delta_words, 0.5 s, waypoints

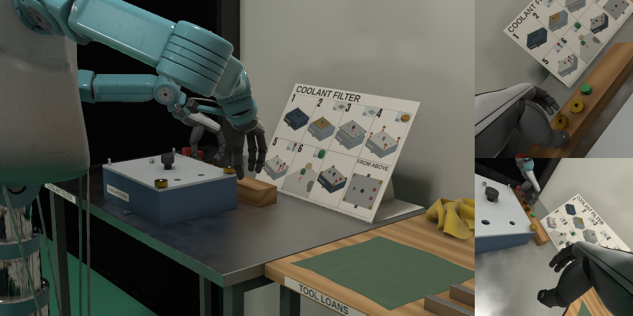R 22 364 1369, 0 100 0, 47 0 89, 49, tips 16 15 124, 23 79 125, 6 79 125. L -81 436 1766, 0 100 0, -89 0 -46, 44, tips 15 -18 124, 24 -76 125, 6 -76 125. Base. Camera 511, 0 24 97, 100 0 0

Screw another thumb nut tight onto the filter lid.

R close 1t501500500i500500500m500500500 L down 12 near 1 tipaway 0 close 2t500499500i500501500m500501500 B500500500
